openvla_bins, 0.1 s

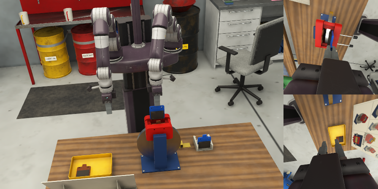R -173 81 1625, 6 84 54, 7 54 -84, 29. L 81 44 1612, 7 84 54, -7 -53 84, 5. Base. Camera 1311, -6 -84 -54

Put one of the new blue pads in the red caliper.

128 128 128 128 128 128 78 129 131 132 128 128 128 0 128 128 128
